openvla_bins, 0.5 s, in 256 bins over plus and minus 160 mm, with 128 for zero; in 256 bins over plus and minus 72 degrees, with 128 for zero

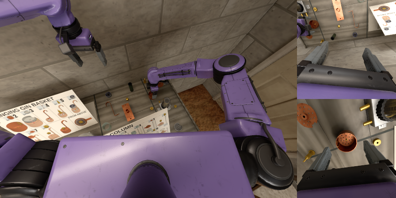R 32 -55 767, 0 41 91, 21 89 -40, 88. L -240 -157 422, 0 41 91, -100 4 -2, 94. Base. Head -2 66. Camera 758, 0 -41 -91

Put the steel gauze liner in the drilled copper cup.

135 124 123 128 127 126 131 128 128 128 128 128 128 255 128 128 128 128 128
